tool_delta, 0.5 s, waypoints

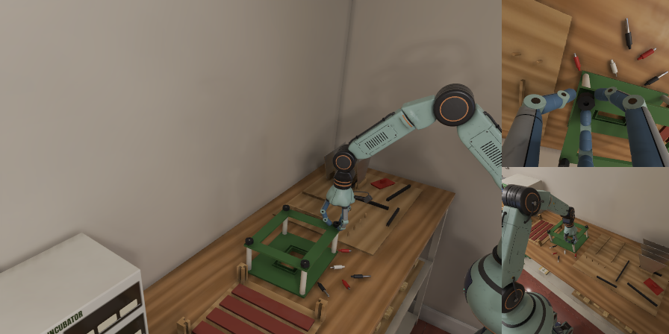R 317 785 1183, 0 100 0, -73 0 -68, 33, tips 0 -25 146, 21 12 146, -21 13 147. Base. Camera 1739, 1 44 90, 100 -2 0

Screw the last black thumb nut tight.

R500500500500500374501t500500500i500500500m500499500
